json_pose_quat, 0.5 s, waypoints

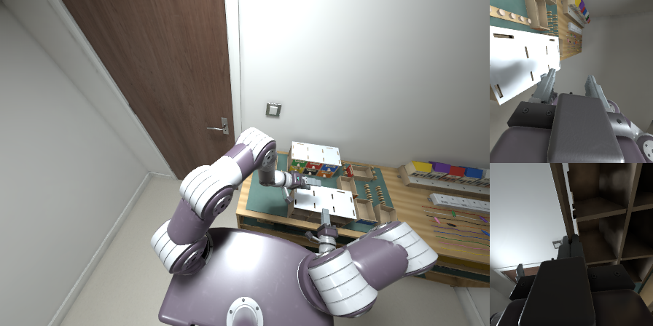R 373 -318 169, 100 0 1, 1 1 -100, 6. L 422 -212 320, 20 -93 -31, -19 -34 92, 60. Base. Camera 15 12 968, 58 12 -81, 20 -98 0
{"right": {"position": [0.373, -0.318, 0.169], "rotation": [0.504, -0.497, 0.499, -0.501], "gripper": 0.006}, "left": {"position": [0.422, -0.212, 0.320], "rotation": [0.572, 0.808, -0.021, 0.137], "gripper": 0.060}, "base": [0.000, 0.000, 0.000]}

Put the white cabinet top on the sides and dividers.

{"right": {"position": [0.373, -0.319, 0.164], "rotation": [0.505, -0.501, 0.498, -0.496], "gripper": 0.000}, "left": {"position": [0.421, -0.212, 0.320]}, "base": [0.000, 0.001, 0.000]}
